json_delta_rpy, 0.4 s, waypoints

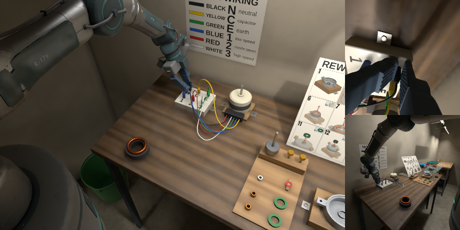R 757 132 866, 15 -31 -94, 98 17 10, 9. Camera 126 -402 1557, 48 50 -72, 65 -75 -8

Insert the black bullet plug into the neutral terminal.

{"arm": {"position": {"x": -0.4, "y": -0.4, "z": 0.5}, "rotation": {"roll": -0.1, "pitch": 0.3, "yaw": -0.2}, "grip": 0.27}}
